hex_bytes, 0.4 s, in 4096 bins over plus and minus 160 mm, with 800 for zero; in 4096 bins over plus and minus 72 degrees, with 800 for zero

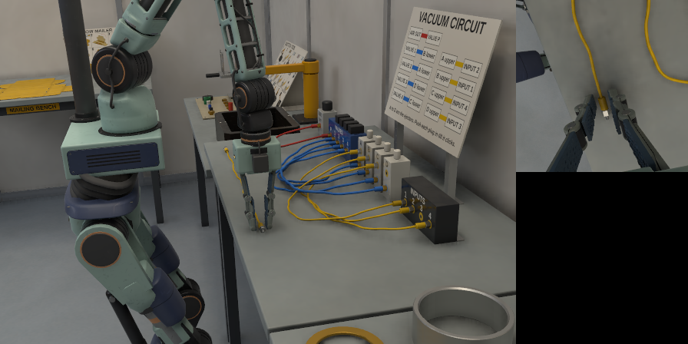R -23 542 1190, 0 100 0, 98 0 18, 23. Base. Camera 564, -2 34 94, 100 5 0

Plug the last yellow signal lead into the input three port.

800800800800800800FFF800800800
